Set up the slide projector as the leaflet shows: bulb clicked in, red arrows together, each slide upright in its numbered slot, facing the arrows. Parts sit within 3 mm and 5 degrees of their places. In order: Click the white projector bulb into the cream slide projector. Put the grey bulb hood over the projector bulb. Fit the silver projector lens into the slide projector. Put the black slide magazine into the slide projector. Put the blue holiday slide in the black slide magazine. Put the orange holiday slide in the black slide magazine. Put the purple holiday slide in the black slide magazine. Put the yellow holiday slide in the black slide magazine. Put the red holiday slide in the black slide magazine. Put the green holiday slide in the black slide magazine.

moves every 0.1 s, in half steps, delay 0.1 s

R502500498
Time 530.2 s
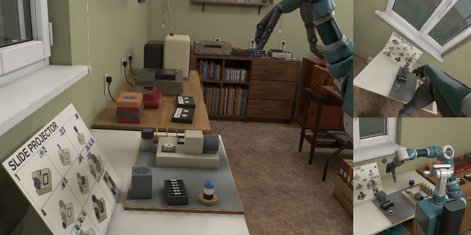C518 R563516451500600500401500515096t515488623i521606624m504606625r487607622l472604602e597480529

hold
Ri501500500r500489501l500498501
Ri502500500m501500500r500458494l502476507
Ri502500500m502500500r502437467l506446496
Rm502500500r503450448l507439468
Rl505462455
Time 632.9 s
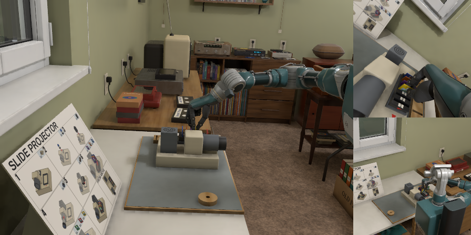C518 R521607565486599501401486504000t515537625i524551626m507553626r490542556l478542551e623563608

R504496498t500499499i501507501m500503500
R506486498t500492500i500513499m500509500r500499502l500499501
R508476501i500510498r500498506l501498505
R513468513t501495500i500509498l500499504
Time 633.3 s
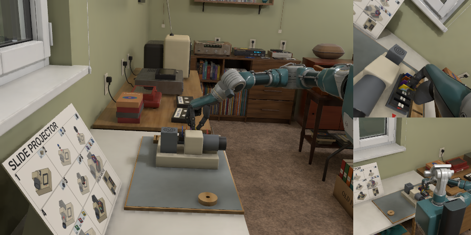C518 R521606565486599501401486504008t514534624i524556627m507558625r490542557l478541551e623562608

R520468531500498500500t501500500i500503500l500499503
R530488556r500500502l500500502
R539514575500496502500t500501500r500500502
R546534585500496502500r500500502l501500502
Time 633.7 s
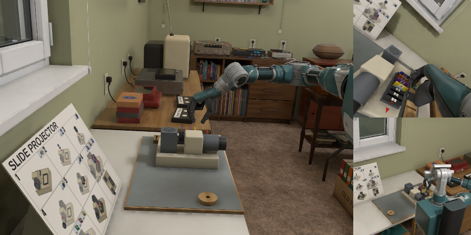C518 R525601571486599501401486503019t515530624i524564626m507563625r490540562l478540556e629559610

R546536583500494502500r500500502
R537534570r500500502l500500502
R528532554r500500502l500500502
R516528529500498500500
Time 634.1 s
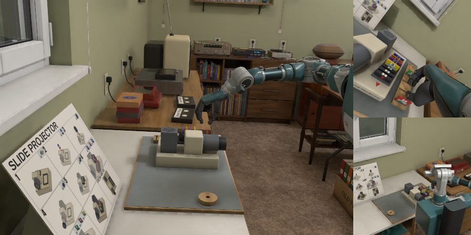C518 R534608588485599500401485500018t515530624i524563626m507563625r490540565l479540558e644555611

R507524510
R502514498
R502508496
hold
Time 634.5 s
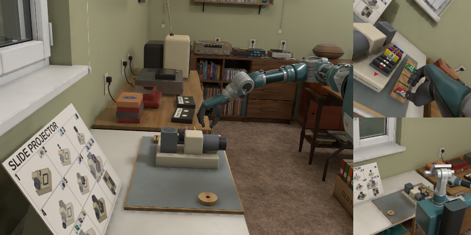C518 R536613592485599500401485499018t515530624i524563626m507563625r490540566l478539559e646555611

hold
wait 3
R502514496t500504500i500494500m500495500
R502530496
R504536496t500504500i500493500m500494500
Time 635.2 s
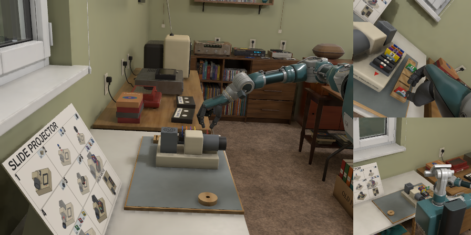C518 R536614592485599500401485499016t515531624i524562626m507562626r490540566l478539559e646555611

R502528498t500504500i500493499m499494499
R502516498t500504500i500493499m500494499
R502506498t500504500m500495500
Rt500504500m500496500
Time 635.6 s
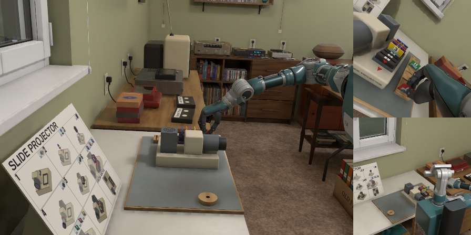C518 R536620592485599500401485499002t515536624i524553625m506554625r490540566l478539559e645556611

Rt500505498i499498499m499499499r500500499
Rt501512496i498495498m499497497r500500497l501500498
Rt502517493i498492497m499494496
Rr500500497l501500497
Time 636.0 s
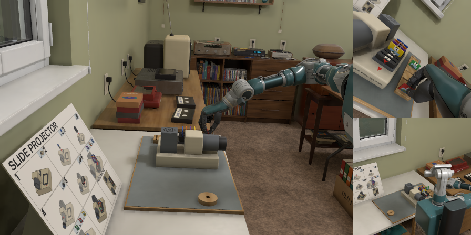C518 R536620592485599500401485499000t515538624i524552625m506553625r490540565l479539559e645556611

Ri498491496m500492496r500500497
Rr500500497l500500498
R502492498r500500497l500500498
R502478498m499493497r500500497l500500498
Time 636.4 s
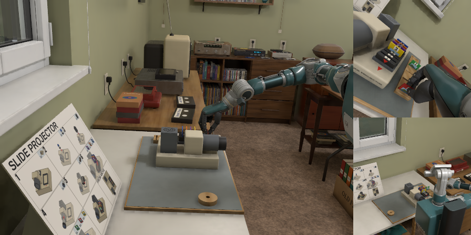C518 R536620592485599500401485499000t515539624i524551625m507552624r490540561l479540556e645556611

R500456494502500500500
R497436486r500501498l500501498
R492424470504500500500
R485420451508500499500
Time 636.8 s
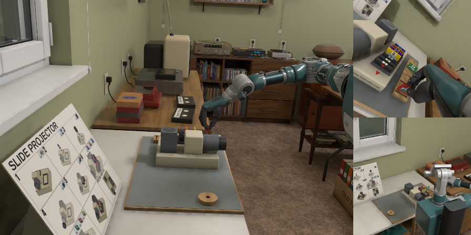C518 R536613591485599501401485499000t515539624i524551625m506552625r490540559l479540553e645555611

R477426433512500499500r500501498l500501498e454504499
R475436422514500499500e440506496
R472448412516500499500e423510491
R471460406516500497500r499502499e409516484
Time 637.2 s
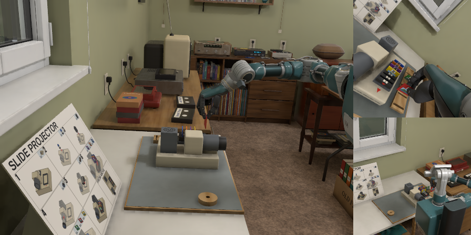C518 R531598580485599508401485498000t515539624i524551625m506552625r490541556l478541551e637555611

R474484418514500499500e421516483
R484516447510500499500
R496534474
R501532492
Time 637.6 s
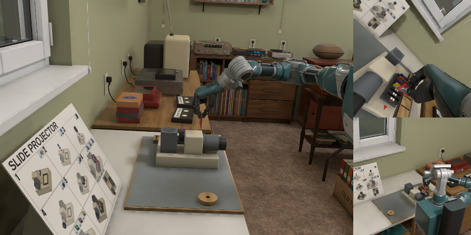C518 R526595565486598517401487497000t515539624i524551625m506552625r490543556l478542551e622559608

R502520496
R500512498
hold
R502500498
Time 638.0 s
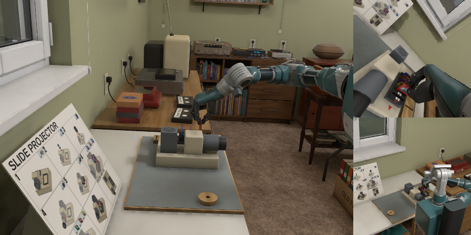C518 R526600564487598517401487497000t515539624i524551625m506552625r490543556l478542551e621560608

hold
hold
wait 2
R500502498500502500500
R498506498500504498500
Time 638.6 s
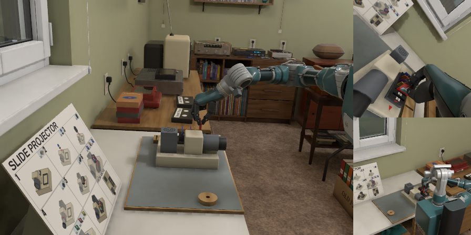C518 R526600564487598517401487497000t515539624i524551625m506552625r490543556l478542551e621560608

R496508500500504498500
R496508502
R498508502
R502508498
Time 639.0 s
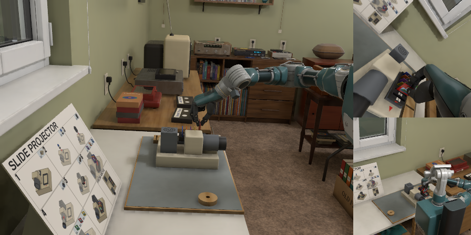C518 R525602564488598517401488499000t515539624i524551625m506552625r490543556l478542551e620561607

R502508494498500500500
R501504490496500500500
R501504492492500499500
R502504500486500499500
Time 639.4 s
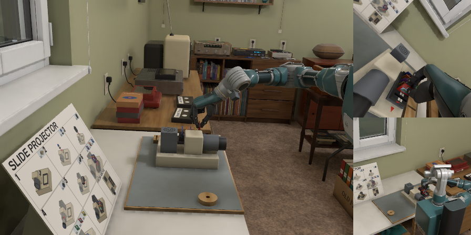C518 R525604564488598516401488499000t515539624i524551625m506552625r490543556l478542551e620562607

R503506508482500499500
R503506510480500499500
R503506508482500501500
R500506506488500501500
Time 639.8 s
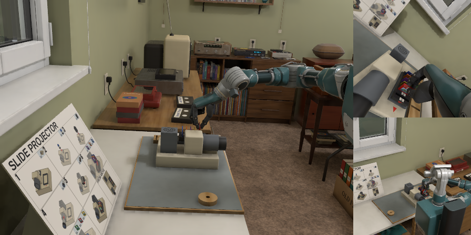C518 R525605564489599505401489500000t515539624i524551625m506552624r490543556l478542551e624561608

R502504502
R502502500
hold
hold
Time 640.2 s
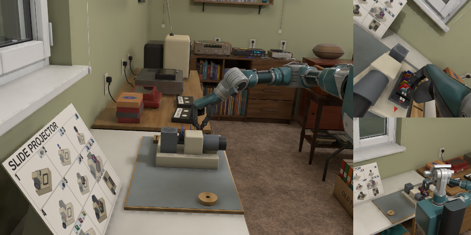C518 R525606565488599499401488501000t515539624i524551625m506552625r490543556l478542551e626561609

R500502498t501514495i498492497
R500504498t500506498i499497499m500497499
Rt500499500i500501500m500501500
hold
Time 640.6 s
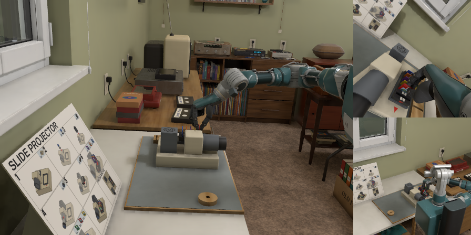C518 R525607565488599499401488501000t515538624i524551625m506552625r490543556l478542551e626561609

R504498498t500499500i500502500m500502500
R506494498t500498500i500502500m500502500
R508486499t500496500i500504500m500504500
R504476502t500493500i500509500m500508500r500498504l500499504
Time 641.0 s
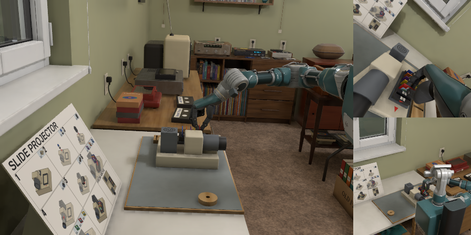C518 R525607565488599499401488501003t515536624i524554625m506554625r490543556l478542551e626561609

R493466513t500496500m500508500r500499504l500499503
R476464528r500498507l501498506
R453484551502500502500l500500503
R439510568502498504500i500501500r500500504l500500503
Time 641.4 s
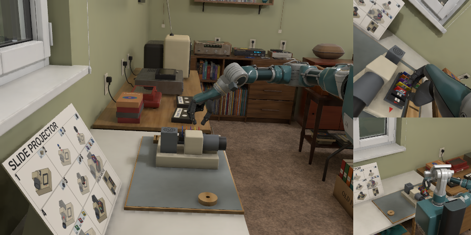C518 R524601568488599499401488501017t515531624i524562625m506563625r490541560l478540555e626560609

R433530577r500500502l500500502
R435536575500498504500r500500502e471510490
R442540566
R454538553502500504500r500500502l501500501
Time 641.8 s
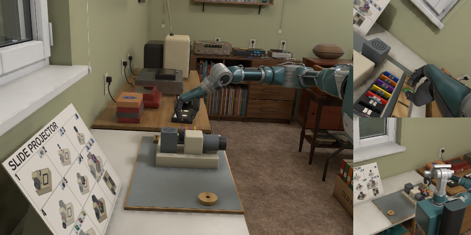C518 R511605583487599500401487500017t515531624i524563625m506563625r490541565l478540558e620562607

R474534530502500504500
R491526511
R500516500l500499501
R502508498
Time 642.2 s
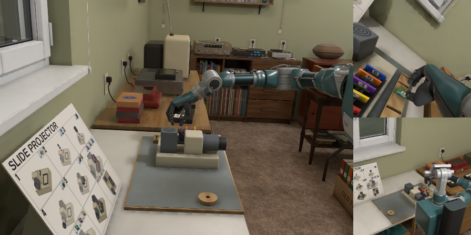C518 R504612591485599500401485499017t515531624i524563625m506563625r490541566l479540559e617564606

R502504498500500500500
hold
hold
hold
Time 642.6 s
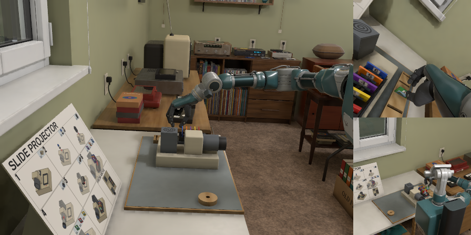C518 R504614591485599500401485499017t515531624i524563625m506563625r490541566l478539560e617565605

hold
R502512498t500504500i500496500m500496500
R502528498
R502536498i500496500m500496500
R502528498t500503500i500496500m500496500
R502514498t500503500i500496500m500496500
